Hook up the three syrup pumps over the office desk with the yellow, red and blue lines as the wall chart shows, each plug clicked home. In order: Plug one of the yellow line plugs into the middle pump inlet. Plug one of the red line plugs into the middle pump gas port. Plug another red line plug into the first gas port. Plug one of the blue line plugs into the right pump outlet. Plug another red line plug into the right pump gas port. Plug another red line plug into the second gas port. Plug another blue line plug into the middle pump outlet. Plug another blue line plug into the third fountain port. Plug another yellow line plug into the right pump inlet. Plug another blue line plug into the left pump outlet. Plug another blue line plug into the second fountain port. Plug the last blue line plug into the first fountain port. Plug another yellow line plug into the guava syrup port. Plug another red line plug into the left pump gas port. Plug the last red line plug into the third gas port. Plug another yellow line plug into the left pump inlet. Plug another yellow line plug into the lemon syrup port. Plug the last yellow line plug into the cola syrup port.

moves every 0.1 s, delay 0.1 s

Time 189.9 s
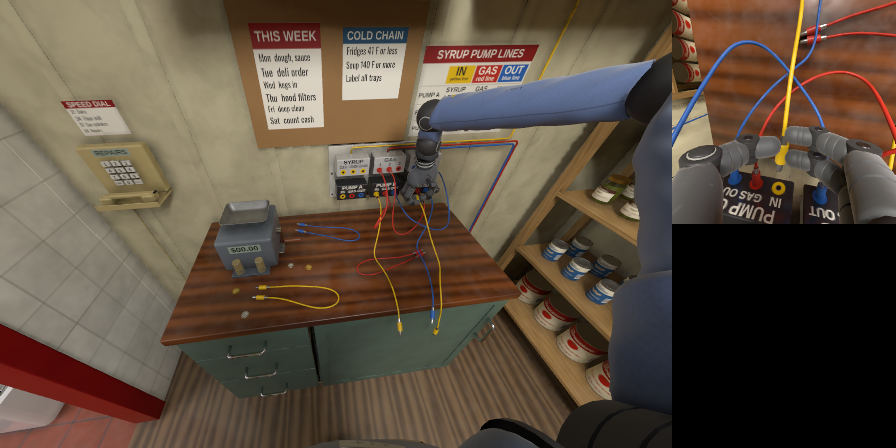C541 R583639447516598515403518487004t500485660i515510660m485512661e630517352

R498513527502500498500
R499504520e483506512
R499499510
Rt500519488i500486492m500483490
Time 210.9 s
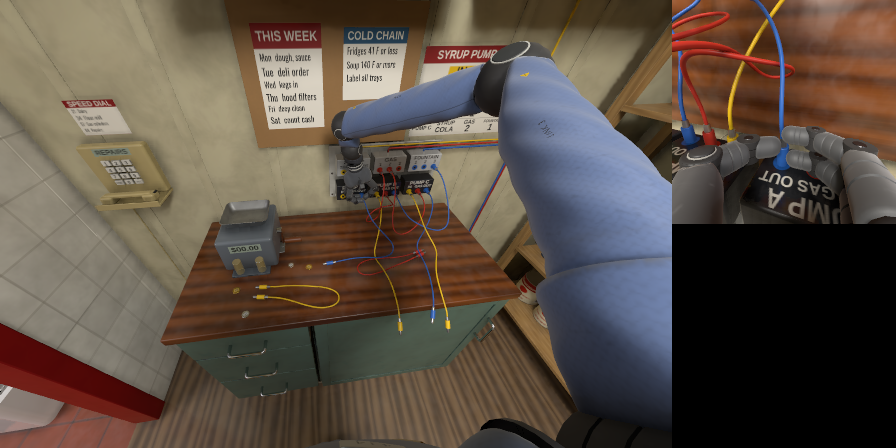C541 R527643457524595520404526490002t500485659i515507660m485514661e580517373

hold
R499498498
hold
hold
hold
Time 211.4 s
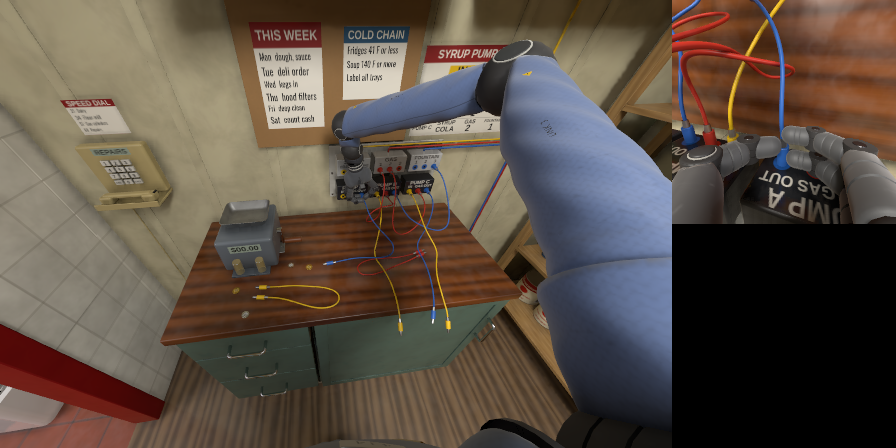C541 R527643457524595519404526490002t500485659i515507660m485514661e581517372

Rt500520486m500481489
Rt500516489i500489493m500485491
Rt500506494i500501497m500495495
Rt500495499i500511500m500505498
Rt500492500i500514501m500507499
Rt500491501i500513501m500508500
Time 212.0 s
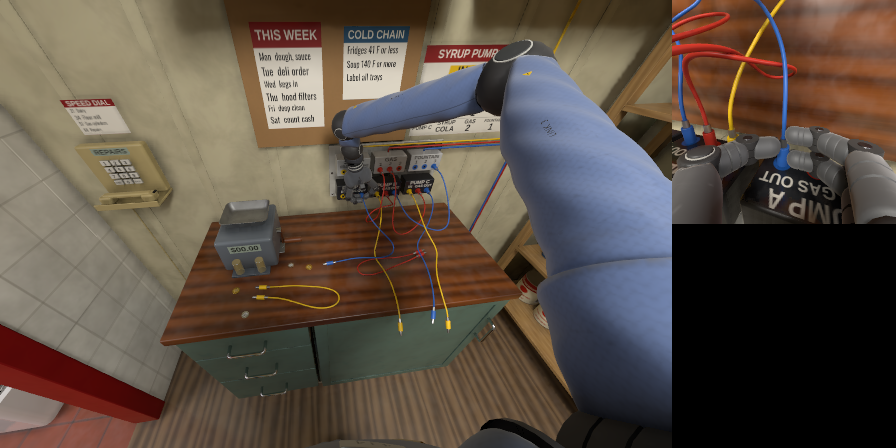C541 R527643456524595519404526490012t500482658i515515660m485517660e581517372

Rt500495500i500507500m500505500
Rt500499500i500502500m500501500
R499498499
R498491496i500499500
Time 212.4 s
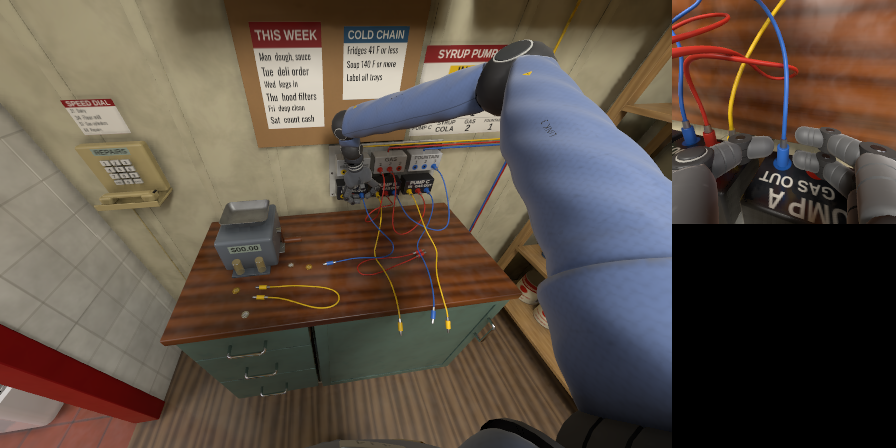C541 R527643457524595519404526490022t500477659i515522660m485521660e581517372

R496482492
R496473485500499501500
R498467478500495501500
R499467469499486502500e529477485
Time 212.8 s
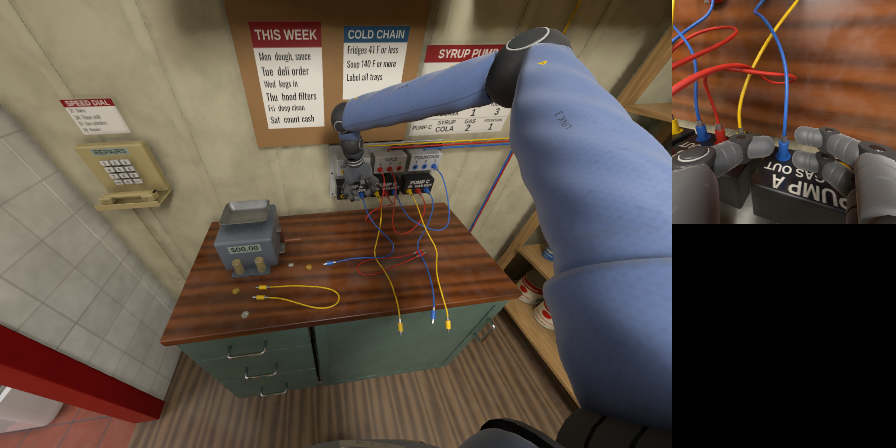C541 R526635452523595520404525489021t500477659i515521660m485521660e583513370

R496470461498477504500e540477480
R489480451497470505500e544485480
R480493444496465506500e541494482
R473504443495464505500
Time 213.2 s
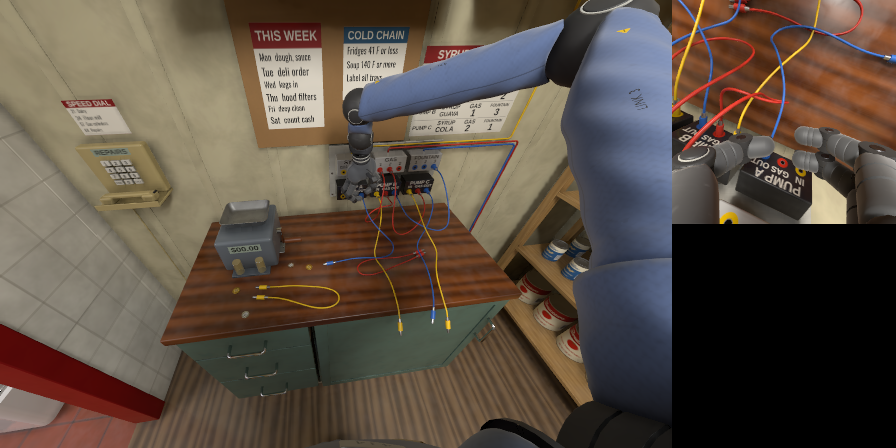C541 R523625435509597524413519454021t500477659i515521660m485521660e599503363

R470511444494464505500
R469518446492463504500
R470526448492463504500e508516503
R472536455492463503500e499519508
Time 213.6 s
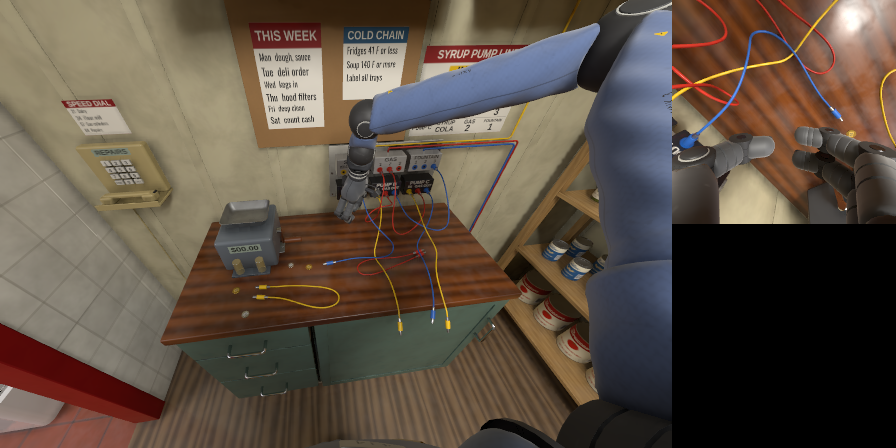C541 R510631411492599515449509414021t500477659i515521660m485521660e609504359

R476545463492463502500e491525514
R481552474492464501500e483530518
R485554484493467501500e477530519
R489548492494474500500
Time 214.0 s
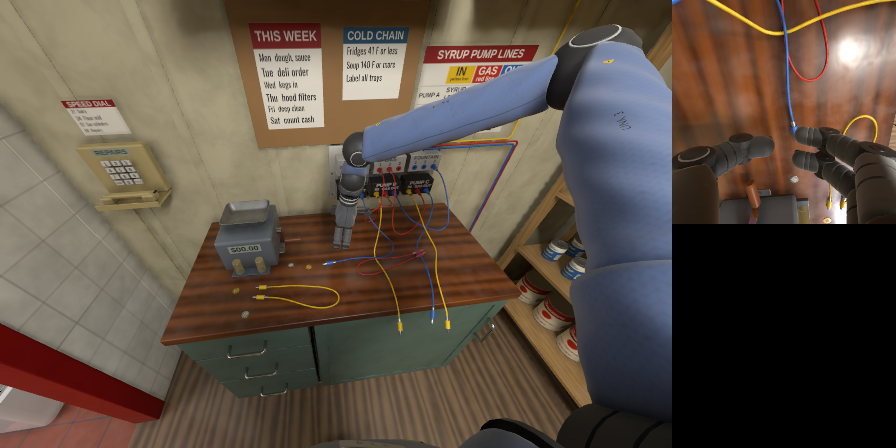C541 R501651397487599498501498400021t500477659i515521660m485521660e604512365

R493538496496482500500
R496529497498491500500e493525509
R498524497500497500500e502532507
R499515498e506526504
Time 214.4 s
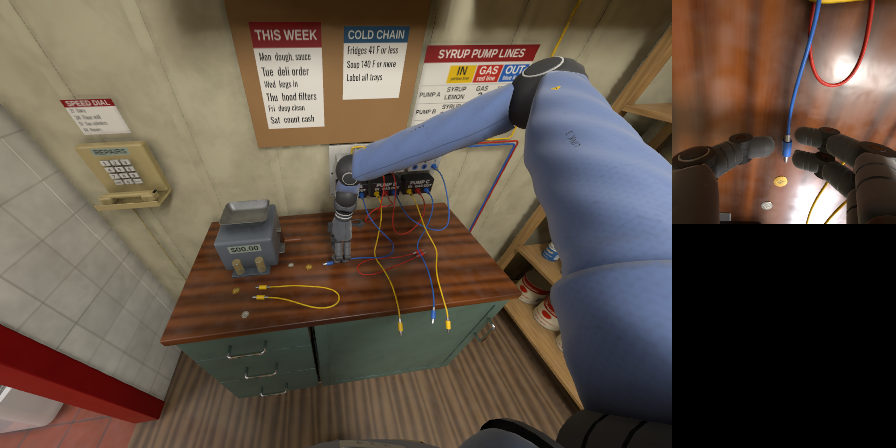C541 R498668395488599490524493403021t500477659i515521660m485521660e597526371

R499506499
hold
hold
hold
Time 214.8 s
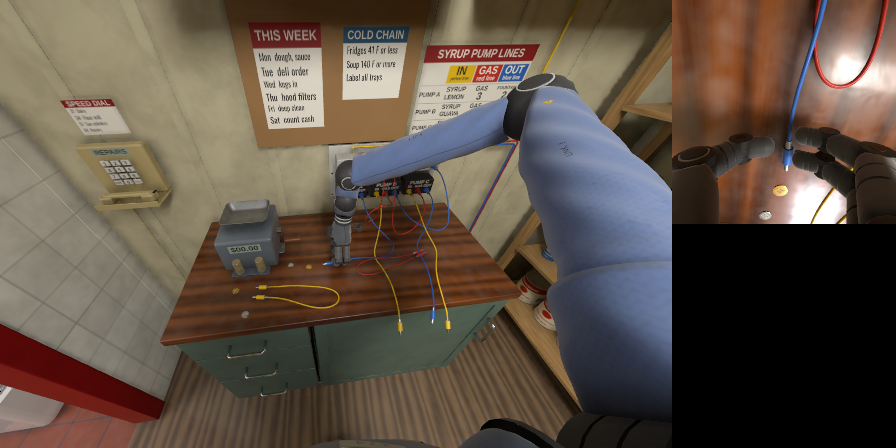C541 R498670395488599490524493403021t500477659i515521660m485521660e597529371

R500499497
R500499495
R500500495500499500500
R498500495
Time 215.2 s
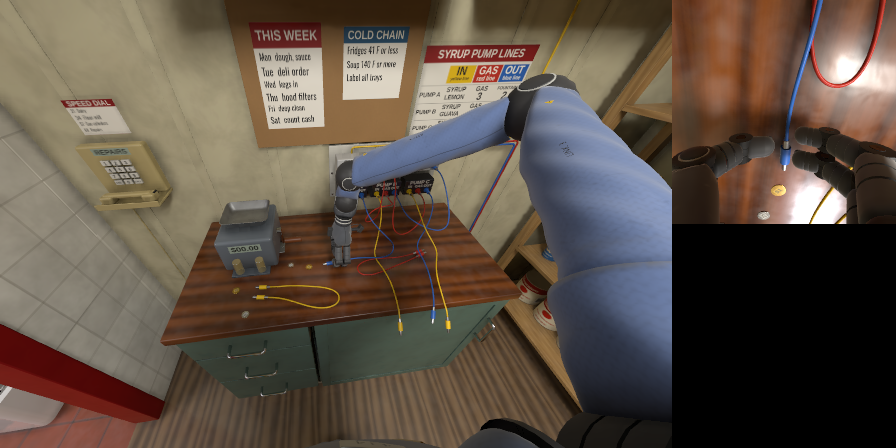C541 R498670394488599490524493403021t500477659i515521660m485521660e597529371

R497501496
R496502497
R496503497
R495503498
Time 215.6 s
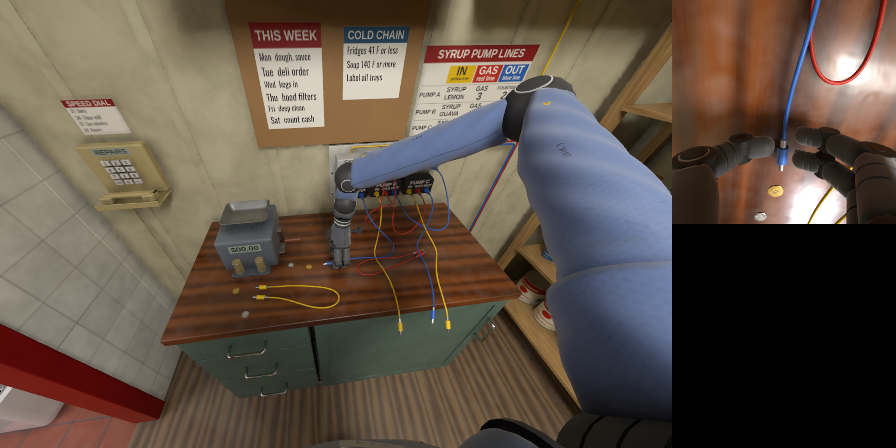C541 R497672393488599490525493403021t500477659i515521660m485521660e596530372

R495502498
R496502498
R496503498
R497503498
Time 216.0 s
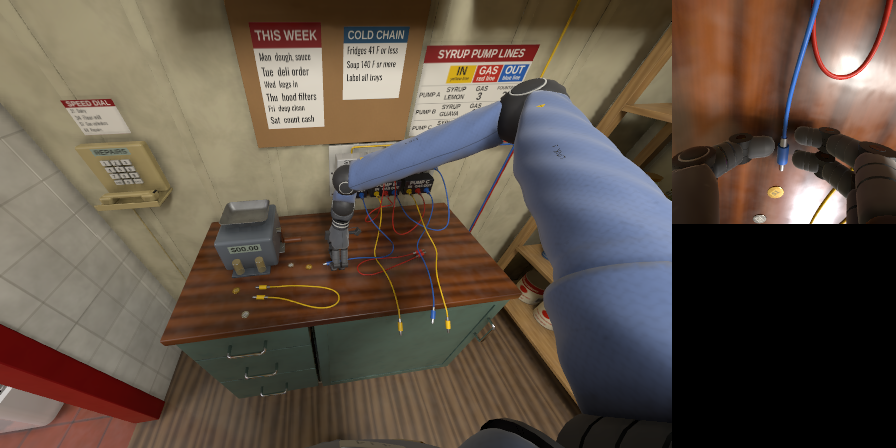C541 R496674392488599490524493403021t500477659i515521660m485521660e595531372

R498502498
R498502499
R499502499
R499502499
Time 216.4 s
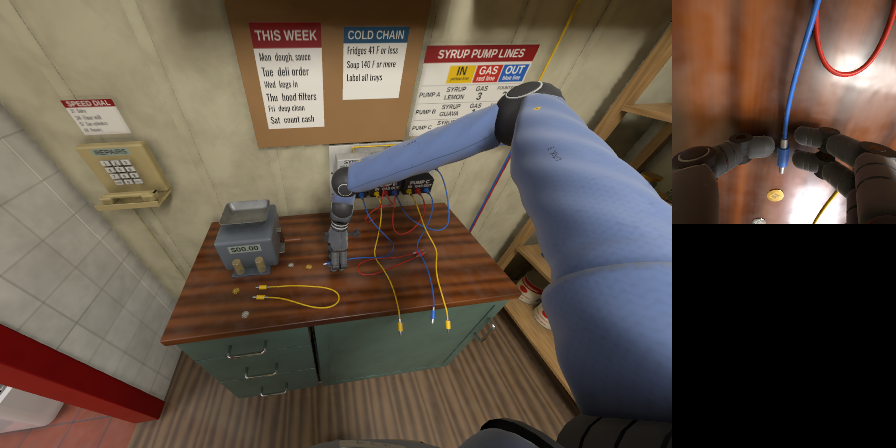C541 R495675392488599490524493403020t500478658i515521660m485521660e594532373

R499499499
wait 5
Rt500504500i500495500m500495500
hold
Rt500504500m500495500
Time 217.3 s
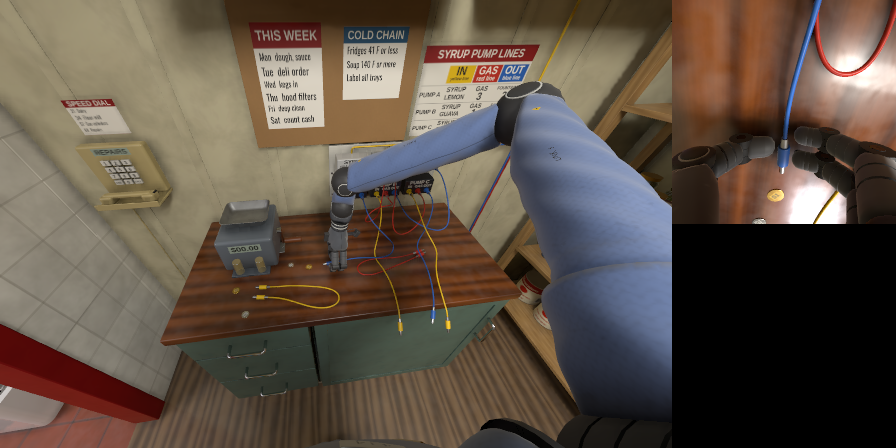C541 R495675392488599490524493403019t500478659i515520660m485520660e594532373

Rt500504500i500496500m500495500
Ri500496500m500495500
Rt500501500i500496501m500500501
Rt500498500i500496501m500501500
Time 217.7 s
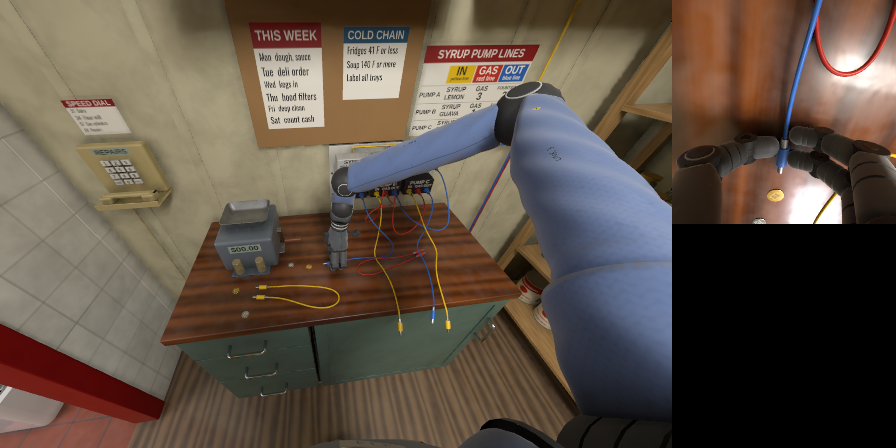C541 R495675392488599490525493403009t500483659i515514660m485514660e594532373

Ri500495501
R499499499i500495500
Ri500495500
Ri500495500
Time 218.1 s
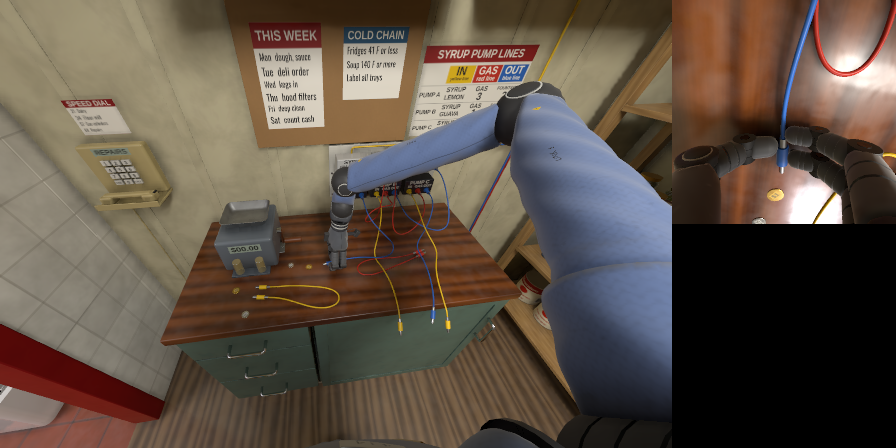C541 R495675392488599490524493403008t500481659i515509660m485515660e594532373

Ri500495500
Rt500502499i500500499m500499499
Rt500509496i500496497m500493497
Rt500515492i500491494m500488494
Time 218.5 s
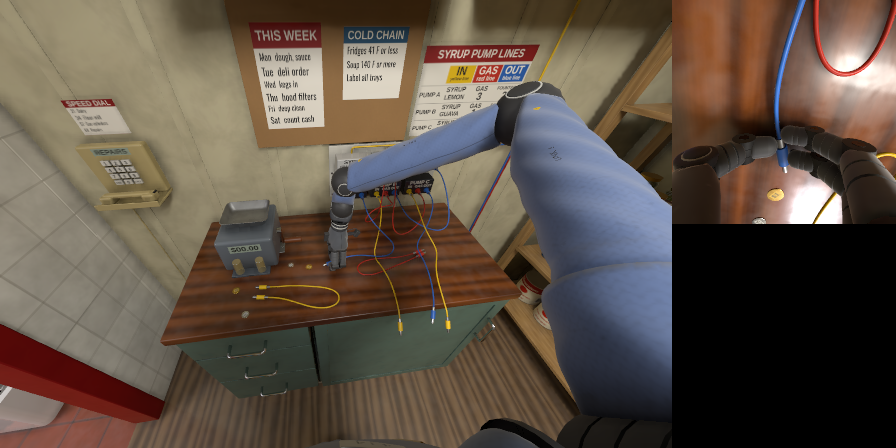C541 R495675392488599490524493403007t500481659i515506660m485515660e594532373

Rt500512493i500491495m500490495
R501492499t500512493i500491495m500489495
R505480499t500513493i500491495
R509466500501503500500m500488494
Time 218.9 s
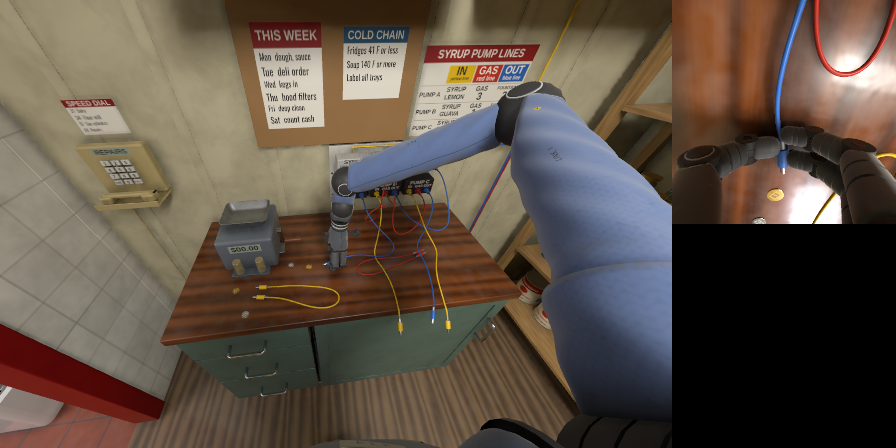C541 R495674392488599490525493403003t500484658i515505659m485514660e595532372

R514456500502509501500t500513492i500491495e526477486
R522450502503514501500t500514492i500490495m500487494
R530448504503518500500t500515491i500489494m500486493
R538449506503521500500t500517489i500487492m500484491
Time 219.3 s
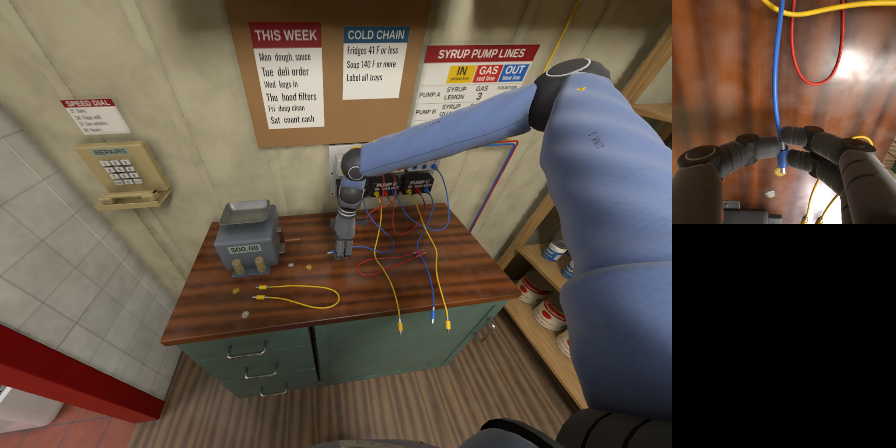C541 R504654393486599496509497400002t500485659i515504659m485514661e611519363

R544454508503522499500t500519487i500486491m500482490e546480470
R550460510504522499500e544482468
R553466511504521498500e543488468
R556470511503521498500e541493468
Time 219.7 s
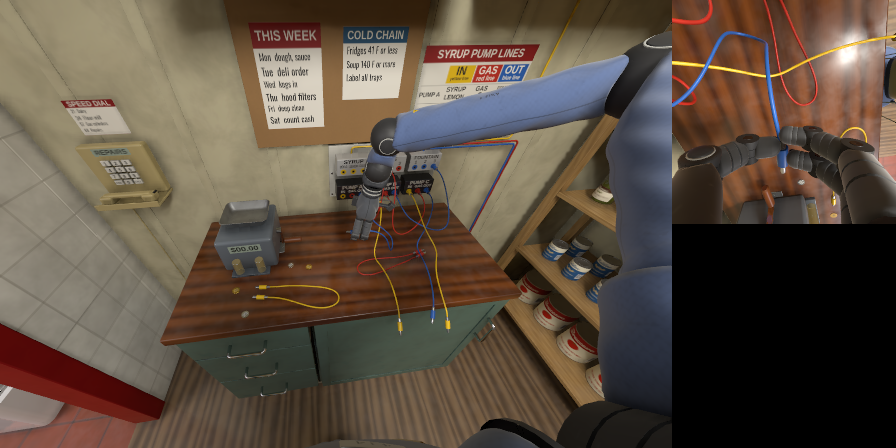C541 R521637397486599505480503402001t500485659i515503659m485514661e626512353

R557472512503522498500e537495469
R557473513503522497500e534495470
R557474513503522497500e529496472
R556474515503522496500e524496475
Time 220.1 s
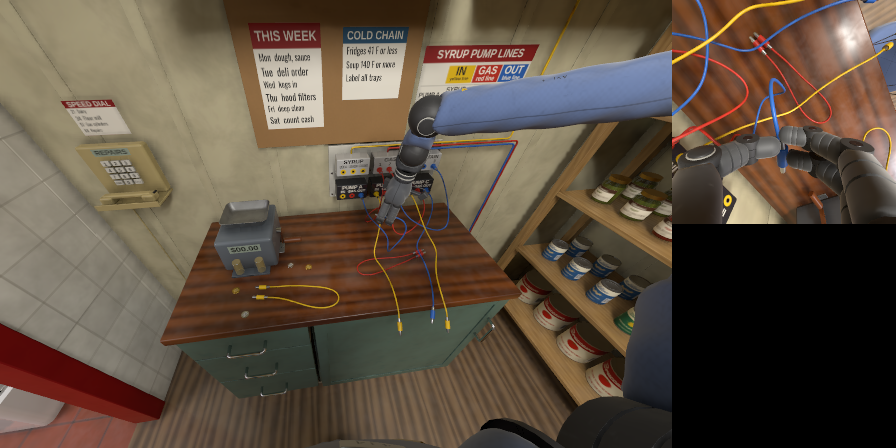C541 R549623404492599515447508416001t500485659i515503659m485513661e647509335

R556475518503521496500e519498479
R555478524503522496500e512499486
R553481530503522495500e505498493
R548487538502522495500e495497504
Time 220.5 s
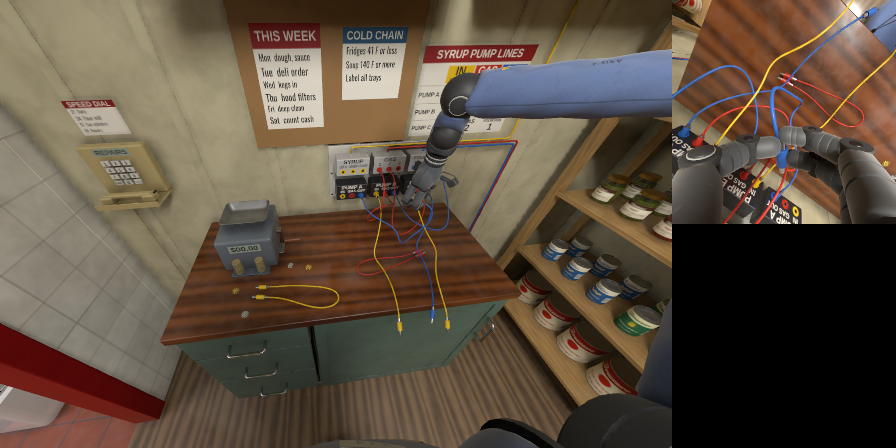C541 R574614414501598520423514438001t500485659i515503659m485513661e653508328

R542492546502522495500e486497514
R535497553502522494500e475497525
R527500557502522494500e464497534
R516502557502520495500
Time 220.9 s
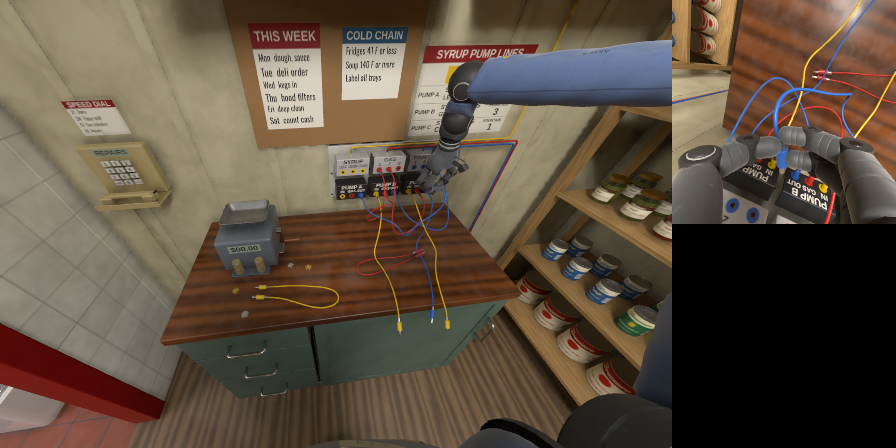C541 R592612435514597520408520466001t500485659i515503659m485513661e643506337

R504503552502516495500
R497503541502511496500
R495501530
R496499518
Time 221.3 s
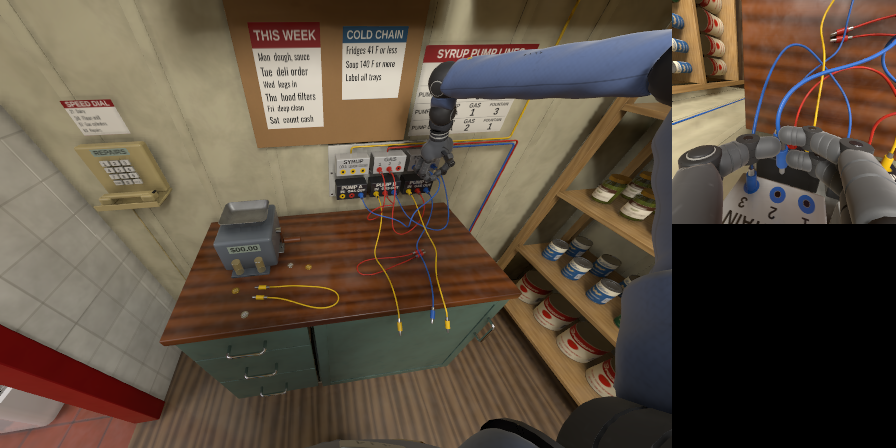C541 R595613455522596517404524486001t500485659i515503659m485513661e629507349

hold
R498498500501500499500t500518488i500487492m500484491
Rt500515491i500490494m500486493
Rm500487493
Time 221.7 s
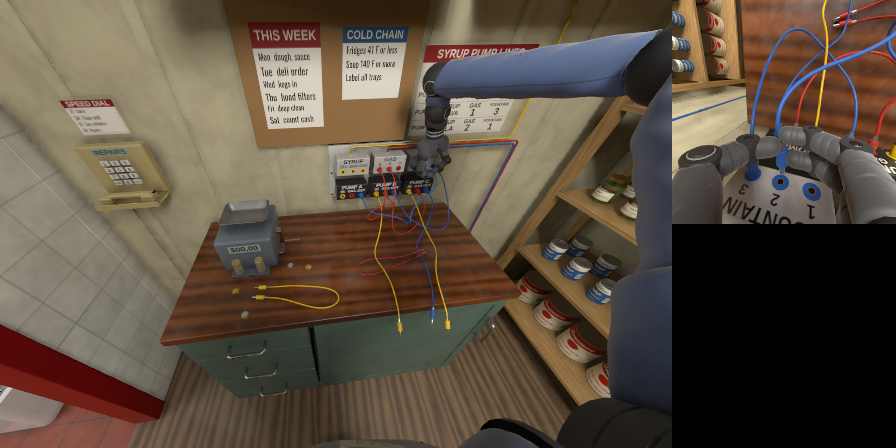C541 R594613458523596517404525487001t500485659i515503659m485513661e626508350

Ri500490494
hold
R499498500
R499498501501501500500
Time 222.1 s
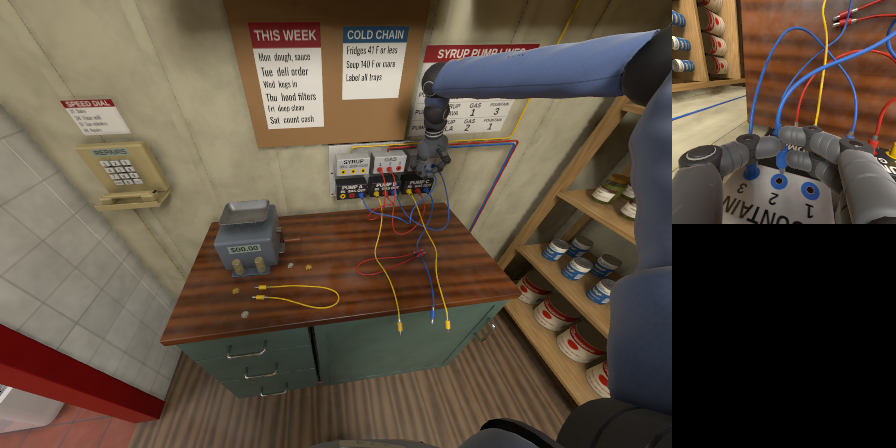C541 R594613458523596517404526487001t500485659i515503660m485513661e627508350

R498498502501502500500
R497498502501503500500
R497497502501502500500e494501504
R498497502501502500500e495502504
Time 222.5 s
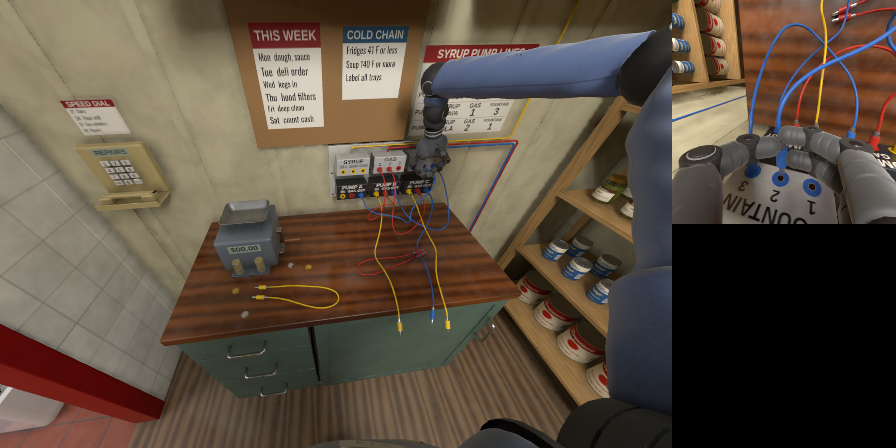C541 R593613460523596518404525490001t500485659i515503660m485513661e625508351

R498497503501502500500e495503504
R499498503e494503505
R499499504
R498498504
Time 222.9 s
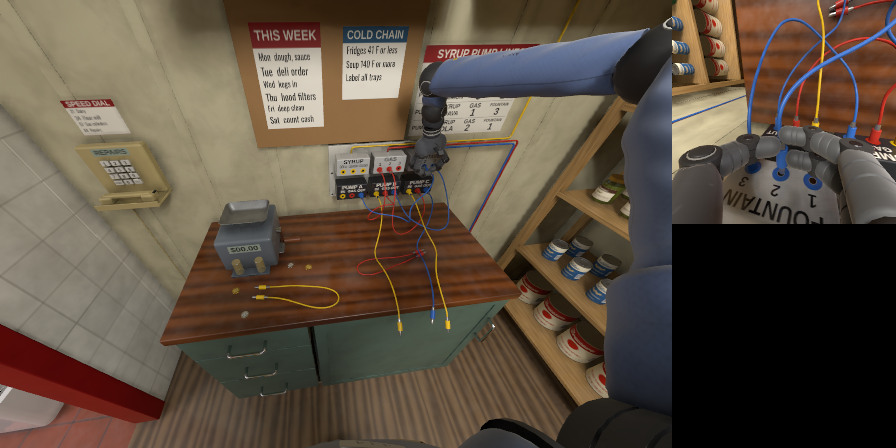C541 R593613461524595518404525492001t500485659i515503660m485513661e624507352

R498498503
R498498503t500516490i500489493m500486493
R498498504t500517489i500488493m500485492
R497498505t500519487i500486491m500483491
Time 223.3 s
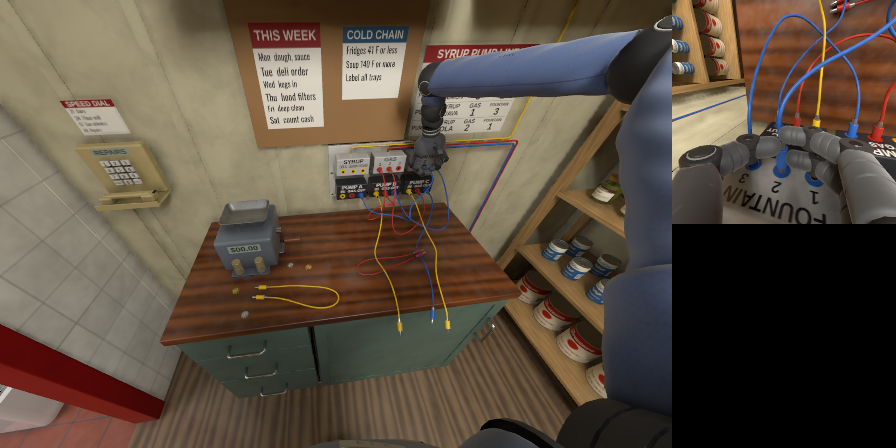C541 R593613463524595518404525492001t500485659i515503660m485513660e622508353

R497498506t500520486m500482490
R498498506i500485490
R498498507
R497498508
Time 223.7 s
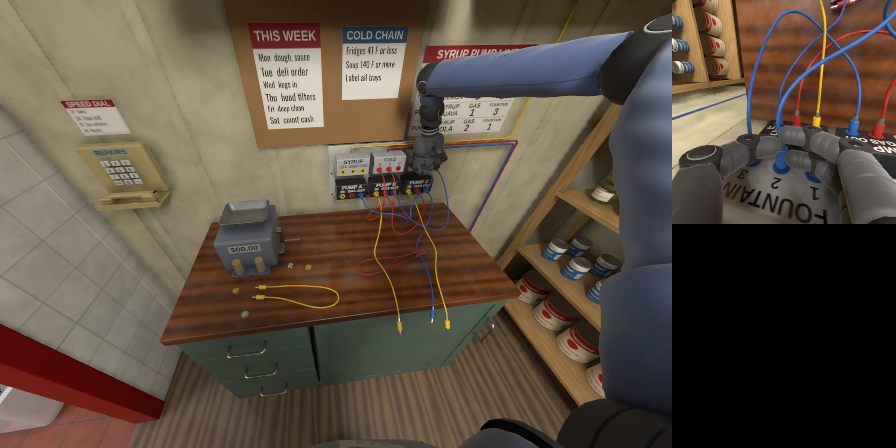C541 R593613465524595518404526492000t500485659i515503660m485513661e620508355

hold
R498498503
R498498502
hold
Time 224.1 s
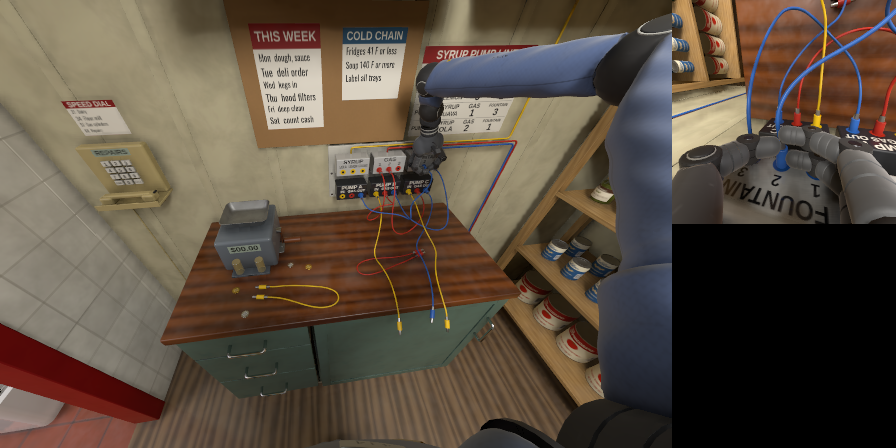C541 R593613467524595518404526492000t500485659i515503660m485513661e620509356

hold
R499498499
hold
hold
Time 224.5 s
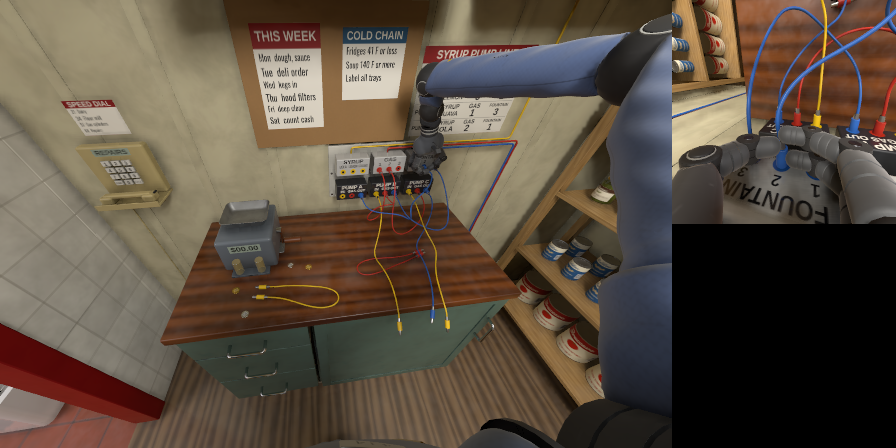C541 R593613466524595519404526492000t500485659i515503660m485513661e620508355

hold
R499498498
hold
hold
hold
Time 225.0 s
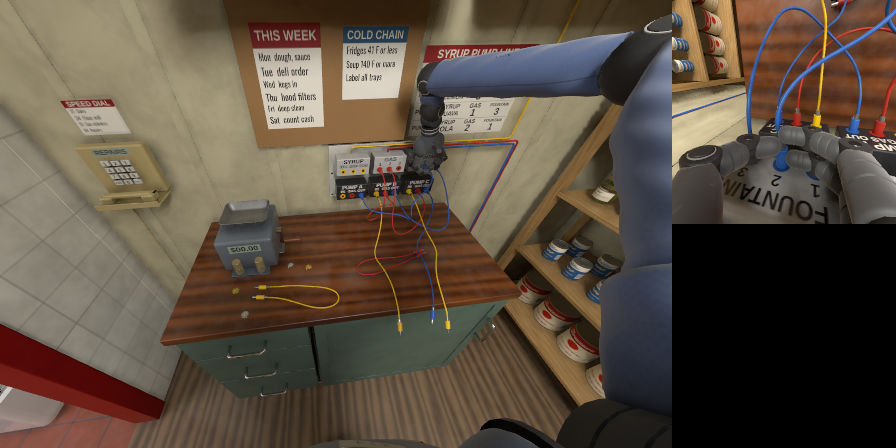C541 R593613465524595519404525492000t500485659i515503660m485513661e621508354

Rt500520487i500486491
Rt500513491i500495494m500489493
Rt500501496i500509498m500500497
Rt500493499i500513499m500507499
Rt500492500i500516501m500508500
Rt500492502i500514502m500509501
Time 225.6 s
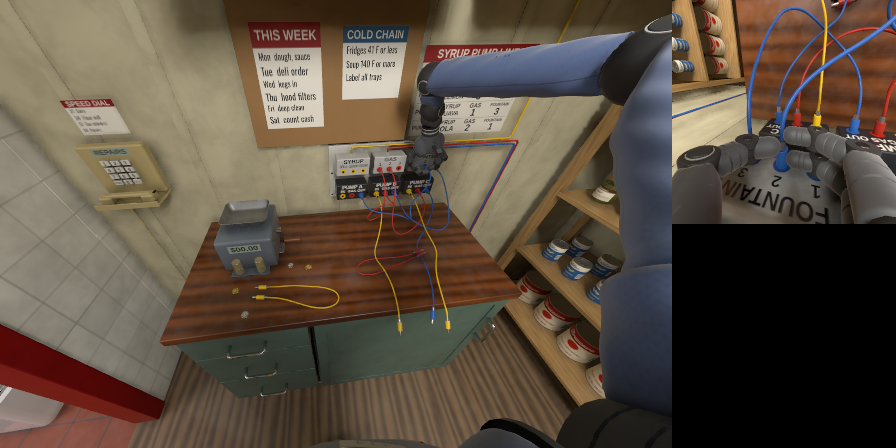C541 R593613465524595518404525492010t500482658i515512659m485516659e621508354

Rt500497500i500507501m500504500
Ri500502500m500501500
R498496498i500499500m500499500
R496486493t500501500
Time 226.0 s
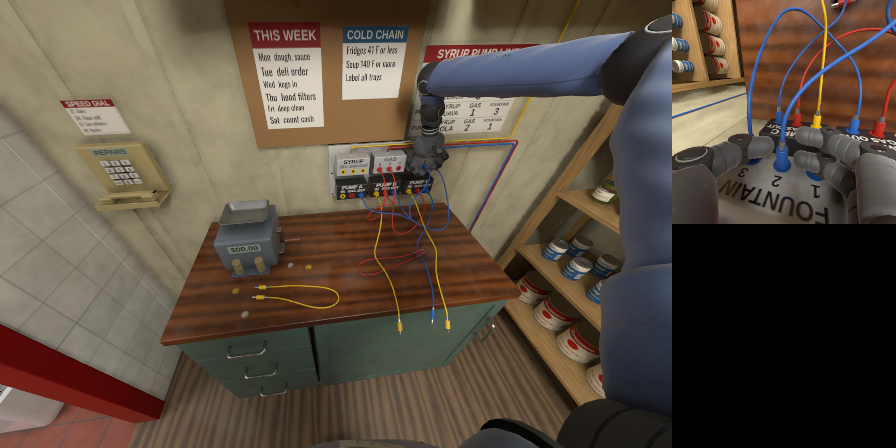C541 R593613465524595518404526492022t500477658i515522660m485522660e621508354

R495478486500499500500
R497478475500496500500e513486486
R499486465499491500500e519480478
R499498456497482500500e530488473
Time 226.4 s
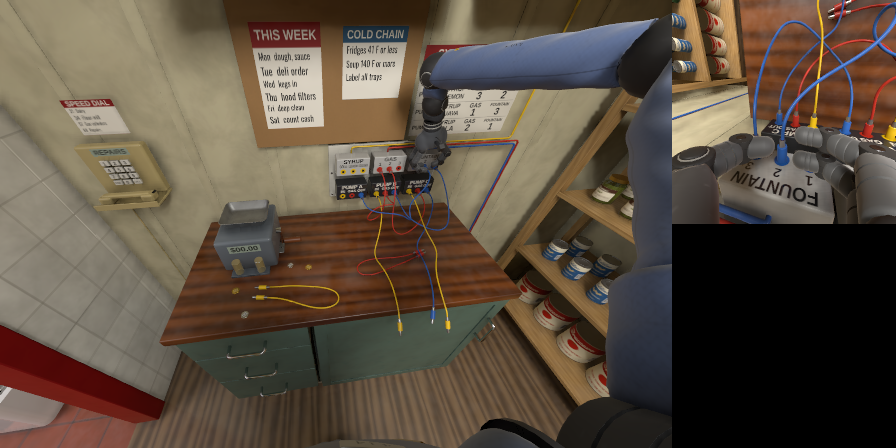C541 R592606458523595520404526488021t500478658i515521660m485521660e627501346

R497511451496472500500e541507472
R497521447495465500500
R495526445494462499500
R493527443494461498500
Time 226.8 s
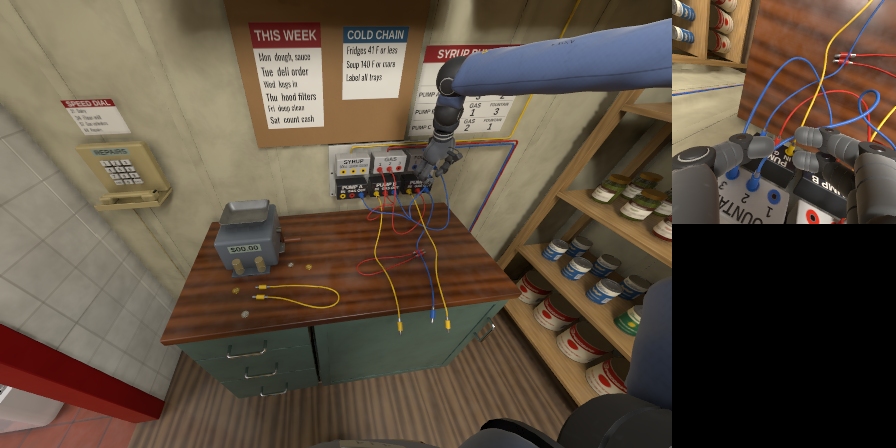C541 R591612437515596523419525447021t500478658i515521660m485521660e646504333

R492527443495461498500e536518471
R492528442495461498500e533516471
R492528443495461497500e530522475
R493528443496460496500e529532477
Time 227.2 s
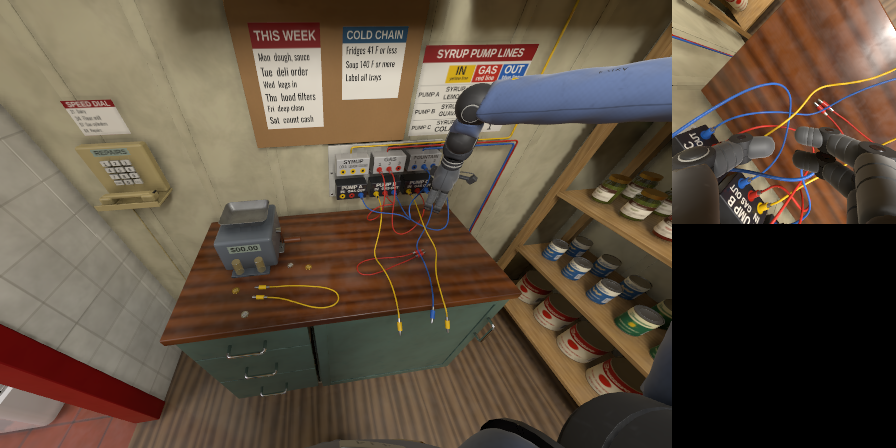C541 R588623416506597522456523413021t500478658i515521660m485521660e657509324

R494529444496461496500e530540477
R493529444497461495500
R493529443498461495500
R492527443499461495500
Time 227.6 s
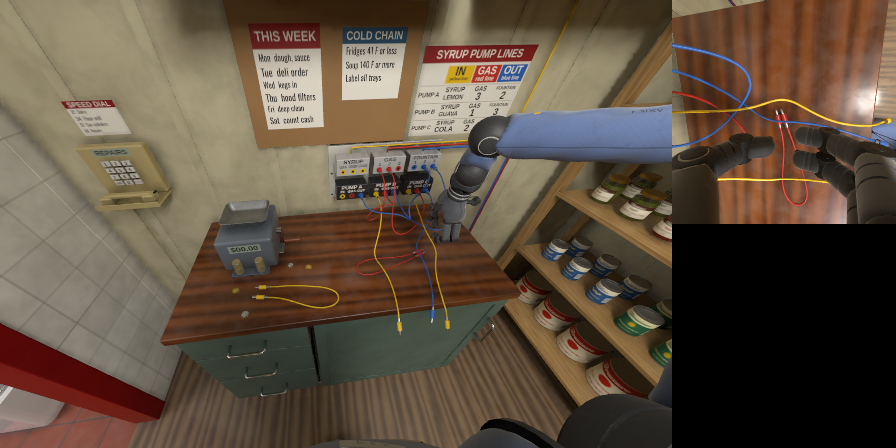C541 R585636392501598520514519403021t500478658i515521660m485521660e668522314

R493528443500462495500e519523475
R493530444501462495500e518523475
R493531447501462495500
R493531452501464496500
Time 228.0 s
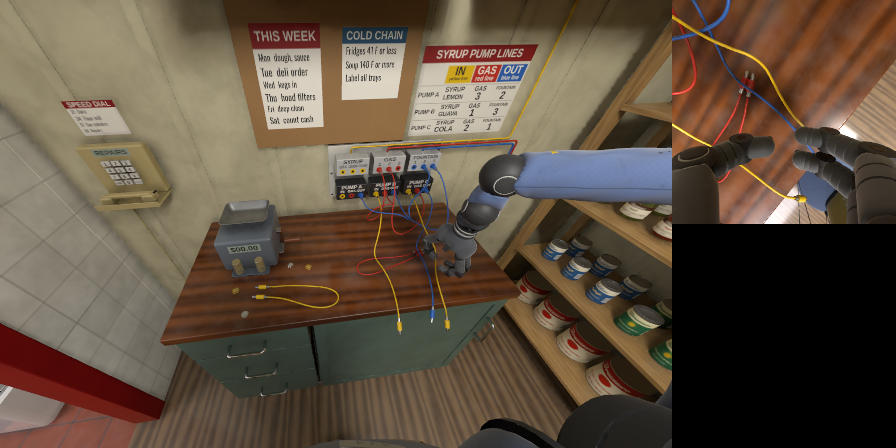C541 R582648368497598520567517428021t500478658i515521660m485521660e676531305

R493530459502469497500
R495526470502478498500
R496523480501487499500e507523488
R496521488500494500500e505522492
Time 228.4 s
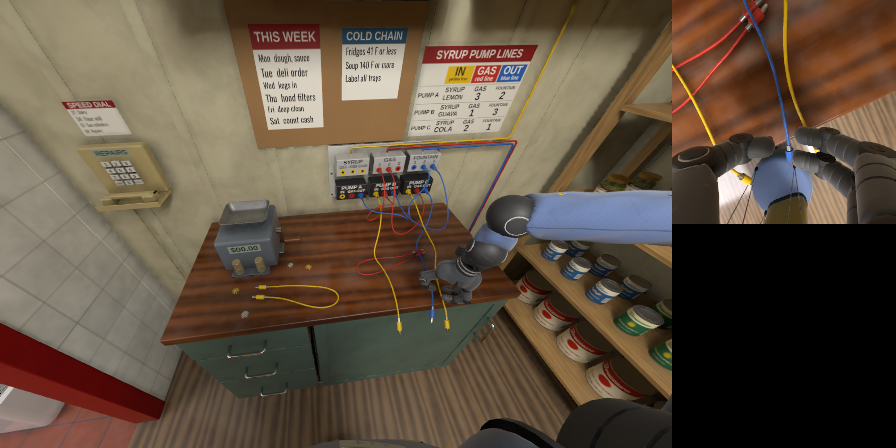C540 R580662350493598520593514465021t500478658i515521660m485521660e680541299

R497519492e504519494
R498510496e504513493
hold
hold
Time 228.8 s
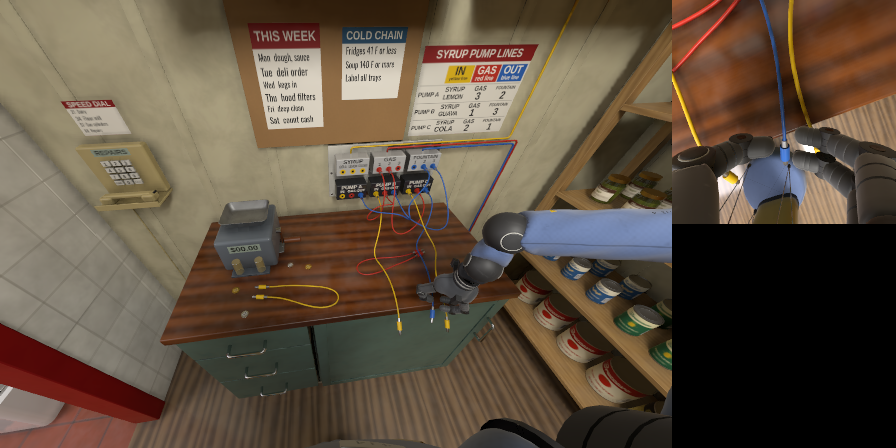C541 R579670347492598520595513470021t500478658i515521660m485521660e681548298

hold
hold
R499499499
R498502496503498499500
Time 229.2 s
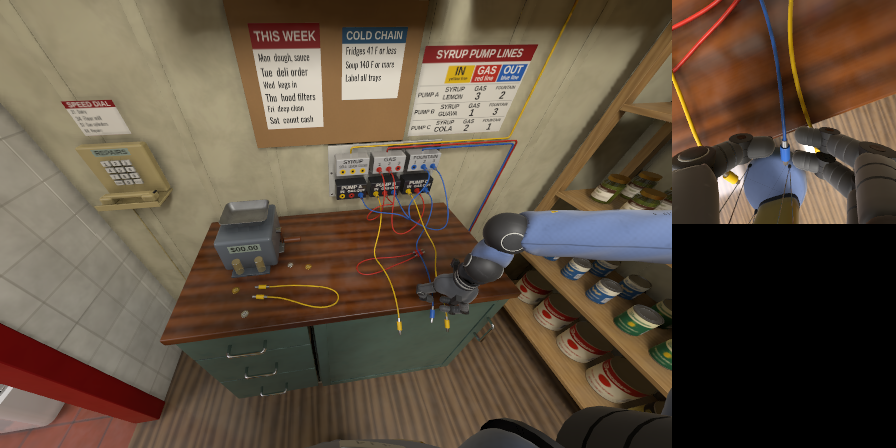C540 R579669347492598520594514470021t500478658i515521660m485521660e681548298

R497505493506496498500e505511490
R497507491507496497500e504513491
R497507491507496497500e503509492
R495506493507496498500e501499495
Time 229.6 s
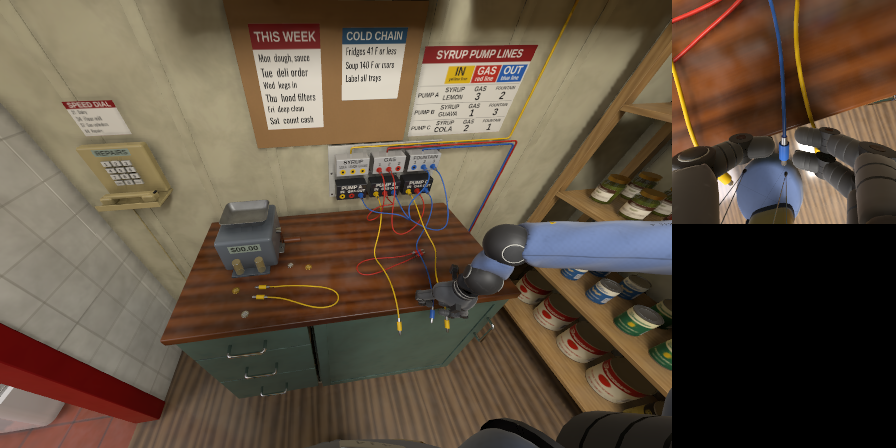C541 R578674344494596528597513477021t500478658i515521660m485521660e682552298

R495505495506497499500e499487499
R499504496505497499500e500482500
R501501496e501485498
Re504498493
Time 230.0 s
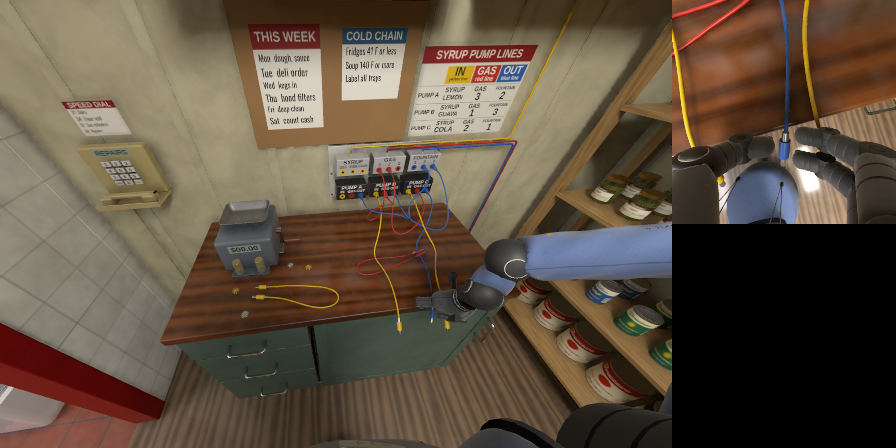C541 R578675343495594534598512482021t500478658i515521660m485521660e680544301

R499498498500500500500
R499498499
hold
hold
hold
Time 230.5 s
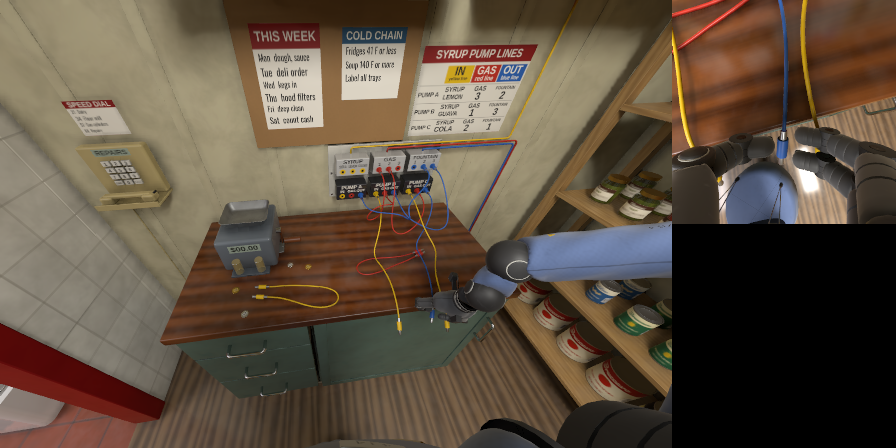C540 R578675343494594534598512482021t500478658i515521660m485521660e680544300

R499500499
R498501499e505510491
R498502500e505512491
R499502500e505510492
